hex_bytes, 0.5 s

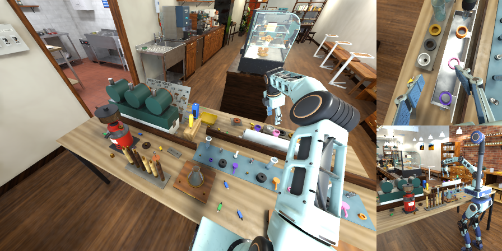R 520 495 587, 43 90 3, 6 0 -100, 74. Base. Head 25 44. Camera 724, 0 70 72, 100 0 0

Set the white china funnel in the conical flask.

91C64EAE29ED8FF45A762800800800800800
